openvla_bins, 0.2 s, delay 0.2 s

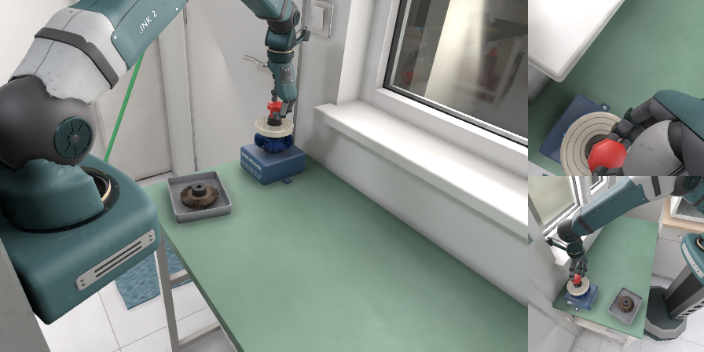R 35 -193 1060, -27 36 89, 30 91 -28, 27, tips 16 27 124, 22 68 126, 4 70 126. Camera 625, 3 -84 -55

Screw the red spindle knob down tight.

128 128 127 126 166 153 32 128 127 128 128 129 128 128 128 128
